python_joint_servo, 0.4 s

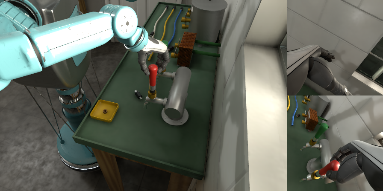R joints 139 69 -128 121 92 -50 20, 456 -265 298, -1 0 -100, 85 52 -1, 22, tips 15 29 124, 23 66 125, 7 66 125. L joints 77 7 -28 123 30 -102 108, 486 -4 551, 36 -86 -35, -92 -38 -1, 96, tips 15 12 123, 21 -106 124, 4 -106 125. Torso joints 336. Base. Camera 453 -746 704, -4 68 -74, 100 4 -2
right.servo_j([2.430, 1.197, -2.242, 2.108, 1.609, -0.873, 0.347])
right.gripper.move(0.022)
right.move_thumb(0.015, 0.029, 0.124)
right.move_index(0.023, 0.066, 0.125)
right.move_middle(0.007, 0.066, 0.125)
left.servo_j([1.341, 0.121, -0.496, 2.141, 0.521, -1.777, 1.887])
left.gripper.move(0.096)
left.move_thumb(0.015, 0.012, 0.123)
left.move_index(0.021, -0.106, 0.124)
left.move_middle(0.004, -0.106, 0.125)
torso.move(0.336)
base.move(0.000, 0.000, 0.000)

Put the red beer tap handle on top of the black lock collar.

right.servo_j([2.278, 1.052, -2.041, 2.252, 1.196, -1.340, 1.471])
right.gripper.move(0.007)
right.move_thumb(0.017, 0.044, 0.120)
right.move_index(0.022, 0.059, 0.123)
right.move_middle(0.006, 0.061, 0.123)
left.servo_j([1.340, 0.122, -0.496, 2.140, 0.521, -1.776, 1.887])
